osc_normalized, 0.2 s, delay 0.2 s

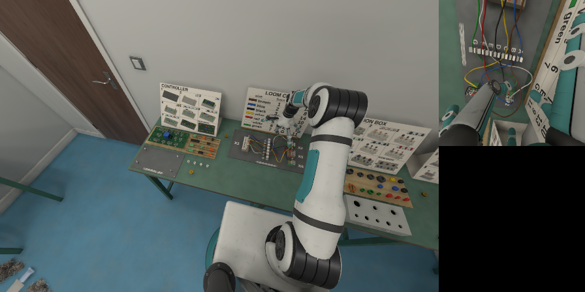R 695 4 993, 0 1 -100, 74 -68 -1, 95, tips 0 -8 147, 117 -38 125, 26 36 147, -67 92 131, -110 -35 131. Base. Camera 12 205 1760, 53 14 -83, 25 -97 0

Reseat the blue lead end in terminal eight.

[0.039, -0.199, -0.012, 0.000, 0.000, 0.000, -0.20, 0.000, 0.000, 0.000, 0.000, 0.000, 0.000, 0.000, 0.000, 0.000, 0.000, 0.000, 0.000, 0.000, 0.000, 0.000, 0.000, 0.000, 0.000]
